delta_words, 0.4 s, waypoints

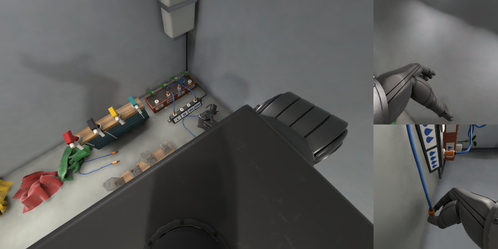R 194 744 433, 72 66 21, -22 -7 97, 3, tips 13 27 104, 13 49 105, 6 37 57, -8 33 51, -17 33 46. L -447 74 101, 3 31 95, 100 3 -5, 81, tips 13 10 103, 18 -89 104, 3 -89 105, -11 -90 102, -24 -88 86. Base. Head -34 66. Camera 783, 0 91 41, 100 0 0

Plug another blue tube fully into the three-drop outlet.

R up 7 tipnear 1 cw 1 close 3t502512496i503486495m500500497r500500497l500500498 L right 0 tipaway 0 B500500500
